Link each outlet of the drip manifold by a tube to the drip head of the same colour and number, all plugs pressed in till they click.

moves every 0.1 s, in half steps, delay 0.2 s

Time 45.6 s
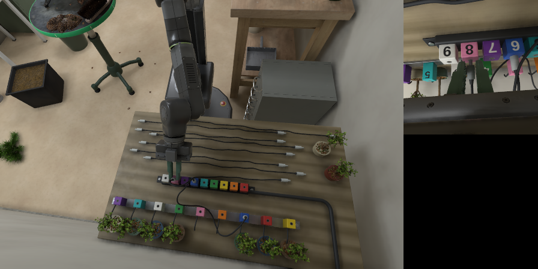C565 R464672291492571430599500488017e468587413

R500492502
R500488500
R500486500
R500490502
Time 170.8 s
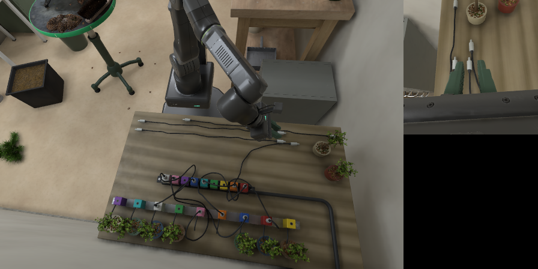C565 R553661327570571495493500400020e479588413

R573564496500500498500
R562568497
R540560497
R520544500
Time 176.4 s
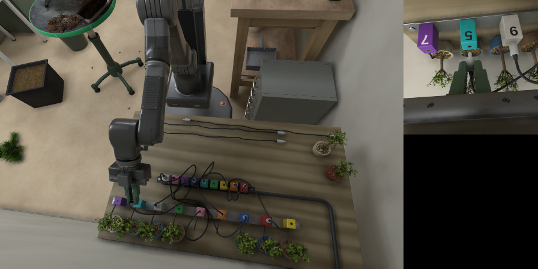C565 R434664271492571430599499488011e460592397

hold
hold
R500508502
R498516502
R498516500
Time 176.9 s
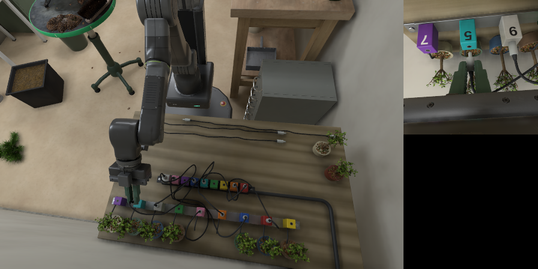C565 R434664271492571430599499488011e460592397

R500512502
R500516502
R500522502
R500526502
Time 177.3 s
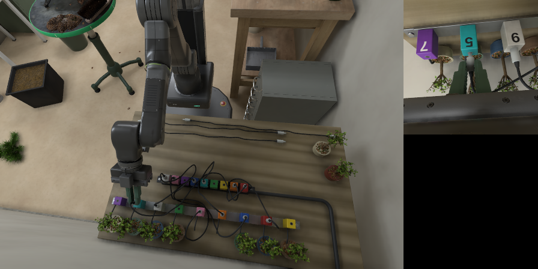C565 R434667271492571430599499488011e460593396

R500534500
R500540500
R498546498506500501500
R498546498
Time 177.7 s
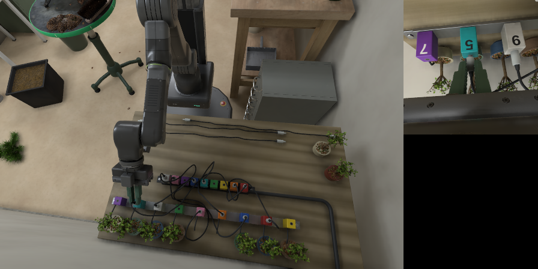C565 R434668271492569428599499488011e460593396

R498542498
hold
R498540498
R498528498
R498514500
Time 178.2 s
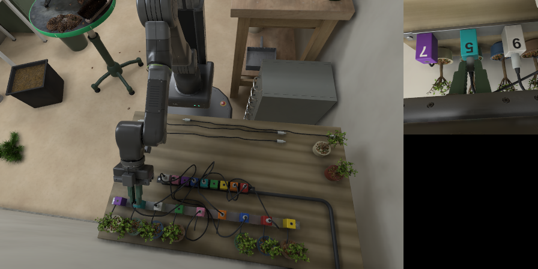C565 R434669271492567426599500489011e460593395

R500502500
R500494502
R500492502
hold
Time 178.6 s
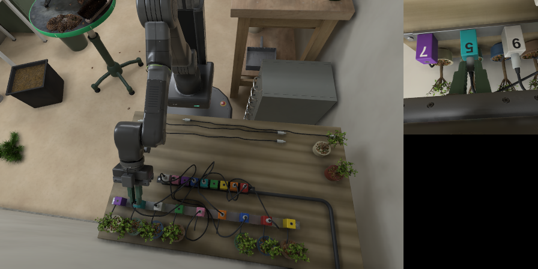C565 R434669271492570429599500489011e460593396

hold
R498494502500500500510
R498496502500500500509
R498500502
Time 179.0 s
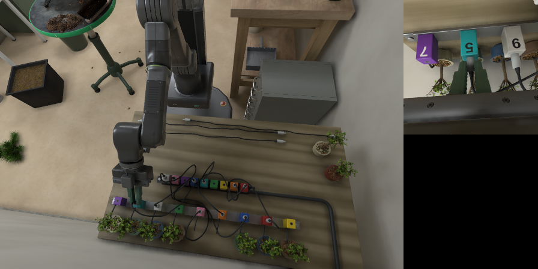C565 R434669271492571430599500489011e460593396

R500502502
R500502502
R502494504
R502478520
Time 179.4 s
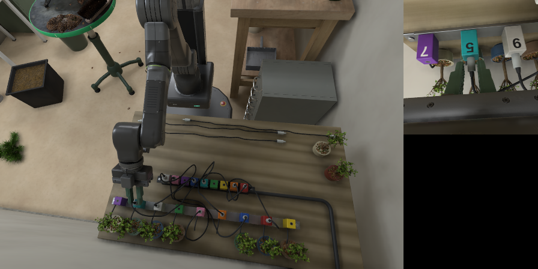C565 R434669271492571430599500489020e460593395

R505460541
R507438561
R510424577
R517418586502502496500
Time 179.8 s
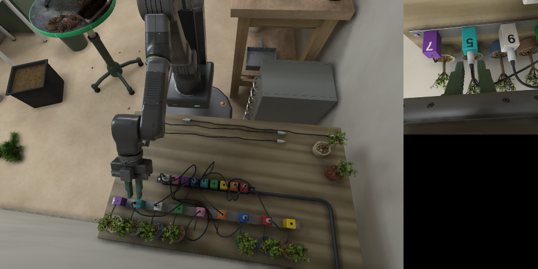C565 R434665275492571430599500488020e460591400

R531424587507508493500
R557446579516518481500
R584468569525528470500
R600492555529532462500
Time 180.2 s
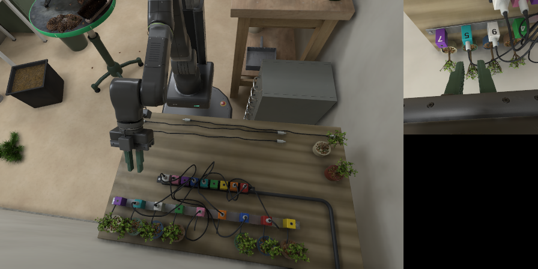C565 R440647295492574433599496484020e462585421

R605508543531534461500
R605514537534536459500
R607516537536536459500
R607516537534536459500
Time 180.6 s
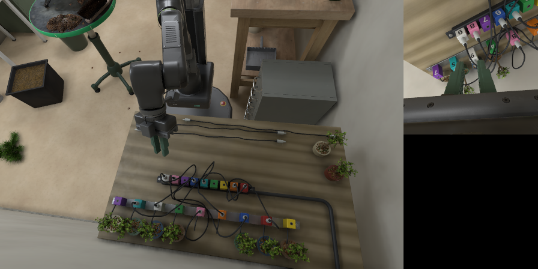C565 R461645306500587451588476458020e464584427

R607516535534536459500
R607516537534536459500
R607516537534536459500
R607514537534536459500
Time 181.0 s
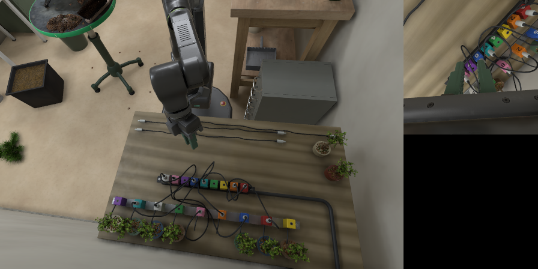C565 R484648313517594471563467430020e467585423

R607514537534536459500
R607516537534536459500
R607516537534538459500
R607514537534538457500
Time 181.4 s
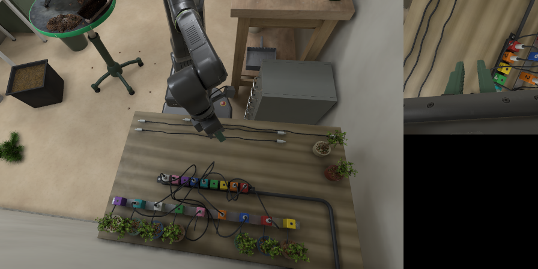C565 R507652321539591486532472409020e469585421

R605514535532536459500
R600522533529532462500
R590530526525526468500
R563532513514516481500
